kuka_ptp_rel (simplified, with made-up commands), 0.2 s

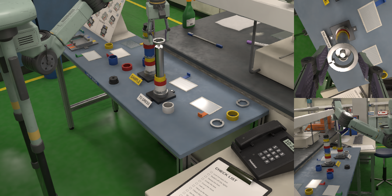R joints -18 118 74 84 64 109 38, 662 -244 286, 1 3 -100, 93 -36 0, 55. Torso joints 614. Base. Camera -83 -1357 843, 44 72 -53, 84 -55 -6

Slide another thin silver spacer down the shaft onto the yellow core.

PTP_REL {A1 -0.36, A2 -0.57, A3 0.86, A4 1.82, A5 0.92, A6 -0.81, A7 -0.56}
GRIP(53.6)
